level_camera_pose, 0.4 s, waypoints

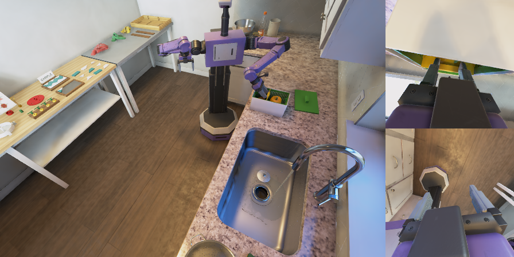R -107 785 1280, 0 100 0, -100 0 -4, 94. L 490 911 1073, 63 71 -32, 44 1 90, 49. Base. Camera 1945, -6 76 64, 100 7 0
R473696570500600500400500496094 L622728518563571468544501590049 B500500500

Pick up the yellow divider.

L622729518563571468544501590039
